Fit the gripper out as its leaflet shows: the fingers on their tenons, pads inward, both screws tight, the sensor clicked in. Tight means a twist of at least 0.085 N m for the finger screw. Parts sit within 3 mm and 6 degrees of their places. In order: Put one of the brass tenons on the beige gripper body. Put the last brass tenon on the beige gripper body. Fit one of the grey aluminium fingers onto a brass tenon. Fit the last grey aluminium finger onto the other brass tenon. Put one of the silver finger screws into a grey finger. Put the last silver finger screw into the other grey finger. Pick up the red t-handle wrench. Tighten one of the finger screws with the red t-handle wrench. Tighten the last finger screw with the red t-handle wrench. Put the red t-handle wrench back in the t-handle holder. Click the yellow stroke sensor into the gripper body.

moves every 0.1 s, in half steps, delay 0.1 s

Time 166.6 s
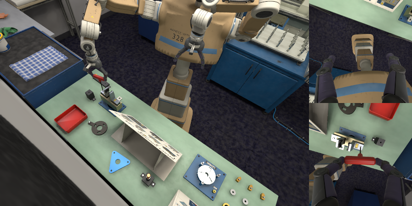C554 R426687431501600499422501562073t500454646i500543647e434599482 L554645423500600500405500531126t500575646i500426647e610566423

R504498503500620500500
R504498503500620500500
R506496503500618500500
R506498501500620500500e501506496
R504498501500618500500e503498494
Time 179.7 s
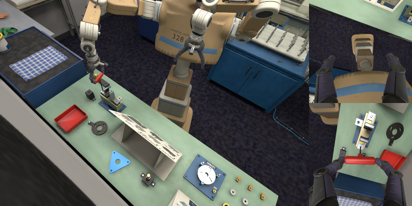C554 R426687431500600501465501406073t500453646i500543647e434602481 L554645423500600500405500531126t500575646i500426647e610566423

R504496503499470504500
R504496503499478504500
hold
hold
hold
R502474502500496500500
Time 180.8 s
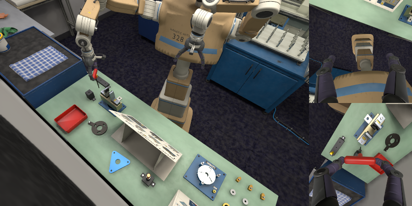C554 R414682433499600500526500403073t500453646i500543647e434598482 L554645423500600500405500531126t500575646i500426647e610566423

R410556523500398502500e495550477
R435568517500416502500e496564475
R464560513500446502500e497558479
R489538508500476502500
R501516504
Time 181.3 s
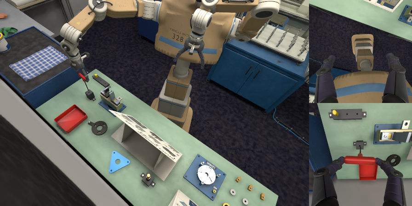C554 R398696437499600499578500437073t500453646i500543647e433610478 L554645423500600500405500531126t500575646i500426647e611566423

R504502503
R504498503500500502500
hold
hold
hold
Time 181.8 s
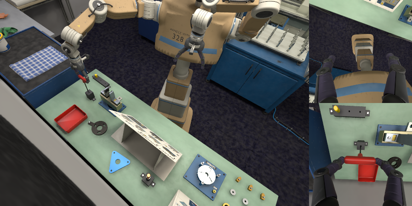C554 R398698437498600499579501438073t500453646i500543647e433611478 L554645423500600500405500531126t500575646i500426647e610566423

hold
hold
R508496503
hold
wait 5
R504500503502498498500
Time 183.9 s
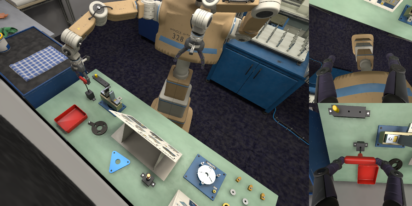C554 R398701437499600500579501439073t500453646i500543647e434615476 L554645423500600500405500531126t500575646i500426647e610566423

R506538503
R506548503
R504544503
R504530503
R506512503
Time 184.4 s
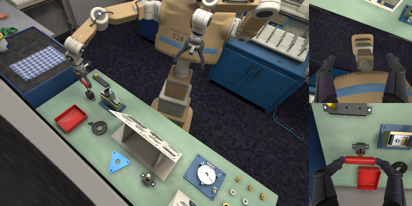C554 R398713437499600500579501439073t500453646i500543647e434622474 L554645423500600500405500531126t500575646i500426647e610566423

hold
hold
hold
Rt500524496i500464493
Rt500508500i500487500
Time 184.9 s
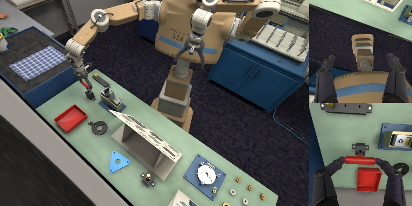C554 R398714437499600500579501439073t500453646i500543647e434622474 L554645423500600500405500531126t500575646i500426647e610566423

Rt500499500i500501500
Rt500496500i500502500
Rt500495500i500504500
Rt500495500i500506500
Rt500498500
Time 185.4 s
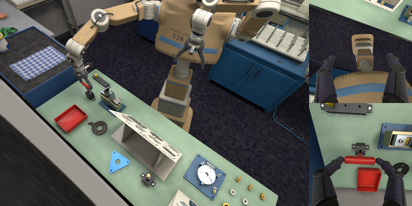C554 R398714437499600500579501439086t500447646i500550647e434622474 L554645423500600500405500531126t500575646i500426647e610566423

Ri500503499
Rt500501500
Rt500501500
hold
hold
R503476505
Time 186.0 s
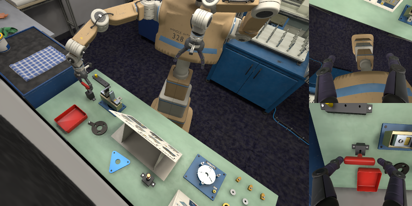C554 R398714437499600500579501439087t500448646i500551646e434622474 L554645423500600500405500531126t500575646i500426647e610566423

R505454507t500506500i500493500
R506448517500504500500t500512500i500487500
R505454533500512500500i500487500
R507470564500526500500t500507500i500488500
R509490592500540498500t500504500i500488500
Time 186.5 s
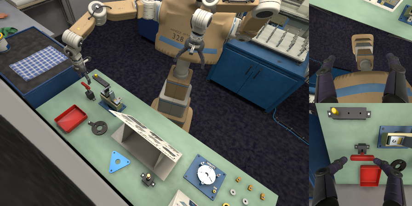C554 R398703444499600500573501431061t500460646i500538646e429615486 L554645423500600500405500531126t500575646i500426647e610566423

R508508612500556498500t500510500i500488500
R507522618500566498500t500511500i500489500
R509548619500566498500t500512500i500495500
R508570612500558498500t500505500i500496500
R507578592500542500500t500505500
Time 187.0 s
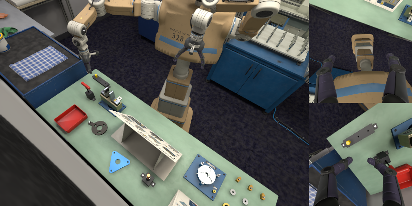C554 R400716477500600500521500402034t500474646i500524646e425621516 L554645423500600500405500531126t500575646i500426647e610566422

R507578566500528500500t500504499i500493499
R505560537500514500500t500502500i500499500
R502534512498504500500t500505499i500493498
R503514505t500500501i500502501
hold
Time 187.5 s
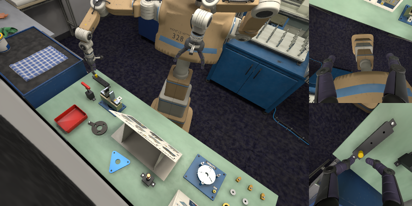C554 R400729484500600500512500401026t500478646i500520646e426625519 L554645423500600500405500531126t500575646i500426647e610566422

hold
Rt500499500
hold
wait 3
R502496500
R500496498
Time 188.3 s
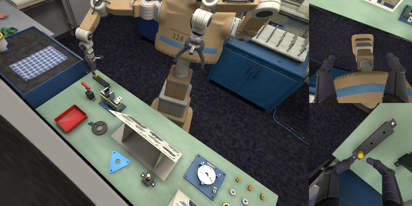C554 R400728483500600500512500401029t500477646i500523647e426625519 L554645423500600500405500531126t500575646i500426647e610566423

hold
hold
hold
R504496503
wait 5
R504504503
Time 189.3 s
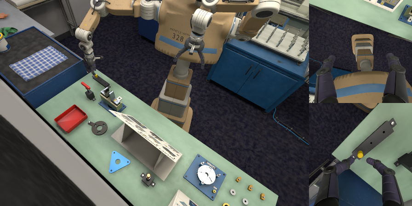C554 R400729483500600500512500401029t500477646i500523647e426625519 L554645423500600500405500531126t500575646i500426647e610566423

R504514503
R502528502
R502538502
R504532501
R504520501t500505500i500494500
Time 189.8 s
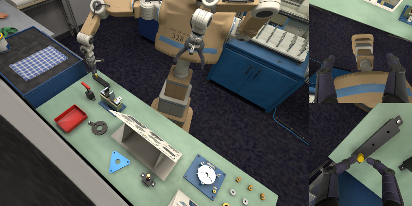C554 R400737483500600500512500401030t500477646i500523647e426628514 L554645423500600500405500531126t500575646i500426647e610566422

R504508503
Rt500505500i500494500
Rt500505500i500494500
Rt500505500i500494500
Rt500505500i500497500
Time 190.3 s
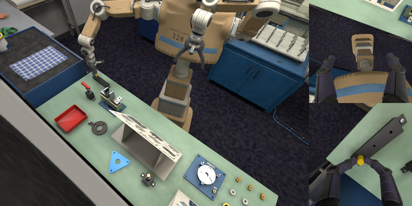C554 R400738483500600500512500401015t500484647i500515648e426628514 L554645423500600500405500531126t500575646i500426647e610566422

Rt500509496i500485493
Rt500519490i500470484
Rt500526484i500461474
Rt500526486i500462476
hold
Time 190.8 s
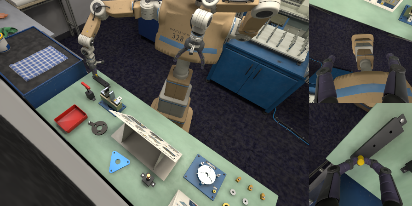C554 R400738483500600500512500401011t500487645i500514646e426628514 L554645423500600500405500531126t500575646i500426647e610566423

Ri500461476
hold
R502494500
R502484500
R504470501
R507446497
R514426490502498500500
R531420470502492500500
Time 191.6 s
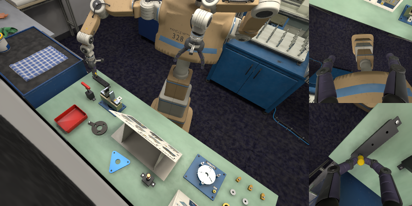C554 R401728482500600500513500401011t500487645i500514646e426625519 L554645423500600500405500531126t500575646i500426647e610566422

R550422451500486500500
R564438433500478500500
R574460422502472498500
R577480416502466498500
R579492416500464498500
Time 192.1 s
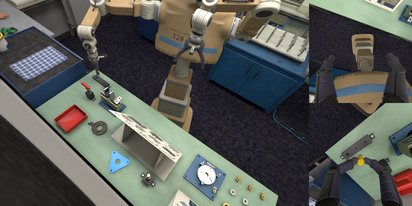C554 R415715466499600500531500405011t500487645i500514646e425622511 L554645423500600500405500531126t500575646i500426647e610566423

R576496420500464498500e505494422
R576496420498462500500e506492414
R576496422498462500500
R578496422500464498500
R579496418500466498500
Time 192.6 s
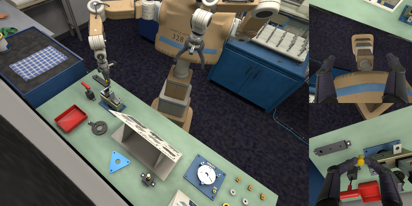C554 R438715441500600500565500424011t500487645i500514646e429621488 L554645423500600500405500531126t500575646i500426647e610566423

R572496422498472500500
R564498433498478500500
R554500445500482500500
R535516467500490500500
R518532484498496500500
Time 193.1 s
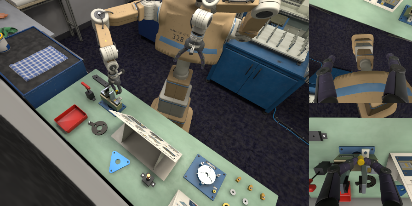C554 R452716425500600501578500437011t500487645i500514646e437623469 L554645423500600500405500531126t500575646i500426647e610566423

R507524495
Re505496495
hold
hold
hold
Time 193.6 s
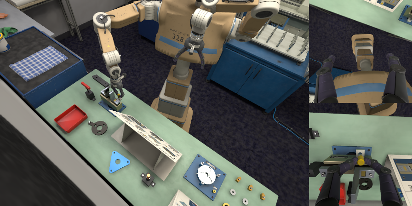C554 R453720424501600500578499438011t500487645i500514646e438623468 L554645423500600500405500531126t500575646i500426647e610566423

hold
hold
hold
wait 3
R503502507498498498500
R503508508
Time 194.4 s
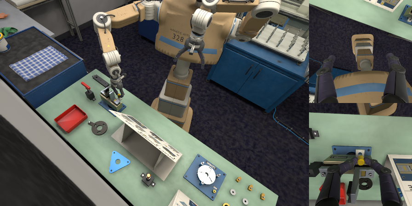C554 R453720424501600499579499438011t500487645i500514646e438624469 L554645423500600500405500531126t500575646i500426647e610566423

R503510508498500498500
R503508505
R504504501
hold
hold
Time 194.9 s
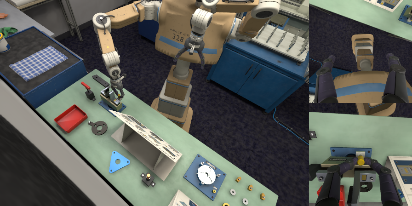C554 R453723425502600499579497438011t500487645i500514646e437625470 L554645423500600500405500531126t500575646i500426647e610566423

hold
R502500502
R502506502
R504510503
R504512503
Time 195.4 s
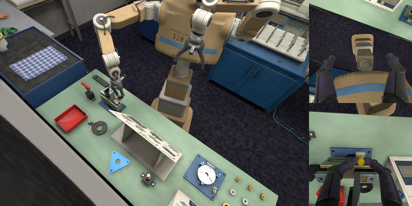C554 R453725425502600499579497438011t500487645i500514646e438626469 L554645423500600500405500531126t500575646i500426647e610566423

R502510502
R502508502
R504504503
hold
hold
R504498503
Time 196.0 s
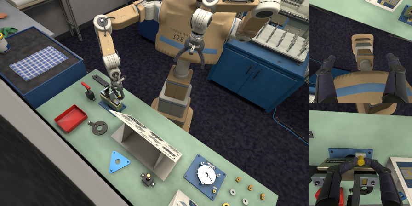C554 R453726424502600498579497438011t500487645i500514646e438627469 L554645423500600500405500531126t500575646i500426647e610566423

R504494503
R504494503
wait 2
Ri500461475
R504498503t500519491i500469483
Rt500507498i500488496
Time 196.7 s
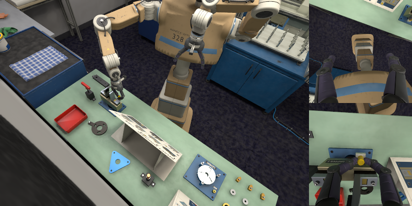C554 R453726424502600498579497438012t500486645i500514647e438627469 L554645423500600500405500531126t500575646i500426647e610566423

Rt500499500i500501500
Rt500497500i500503500
Rt500496500i500505500
Rt500493500i500507500
hold
Rt500497500i500503500
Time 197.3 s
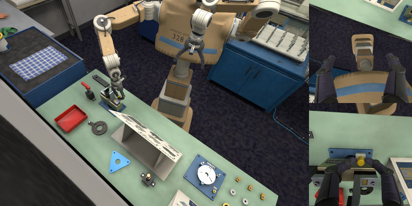C554 R453726425502600499579497438028t500478646i500522647e438627469 L554645423500600500405500531126t500575646i500426647e610566423

hold
hold
R502482502t500488500i500512500
R504464503t500484500i500516500
R507438507
R510416512
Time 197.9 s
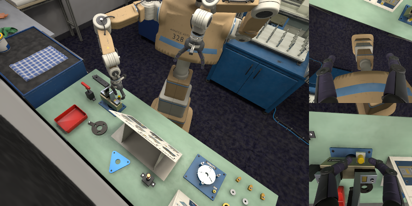C554 R453722425502600498579497438052t500465646i500534647e436624471 L554645423500600500405500531126t500575646i500426647e610566423

R521404525e491444519
R529406537e491430523
R527430536e498440516
R523454526e501462508
R512478514
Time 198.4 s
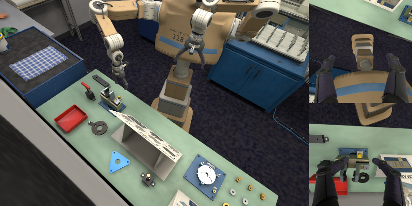C554 R459700432502600497579497438060t500462646i500538647e434609477 L554644423500600500405500531126t500575646i500426647e610566423

R505490505
hold
hold
hold
hold
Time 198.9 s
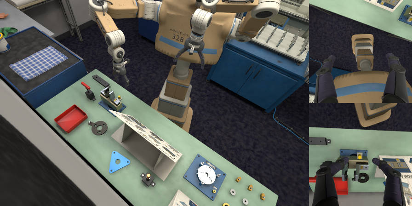C554 R459699433502600498579497438060t500462646i500538647e434609477 L554645423500600500405500531126t500575646i500426647e610566423

hold
hold
hold
hold
hold
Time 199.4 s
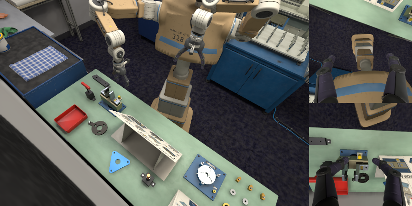C554 R459699433502600499579497438060t500462646i500538647e434609477 L554645423500600500405500531126t500575646i500426647e610566423

hold
hold
hold
hold
hold
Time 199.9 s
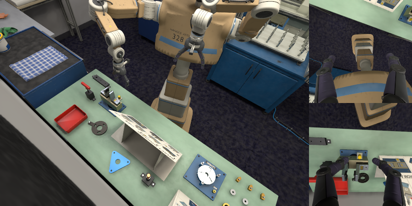C554 R459699433502600499579497438060t500462646i500538647e434609477 L554645423500600500405500531126t500575646i500426647e610566423

done
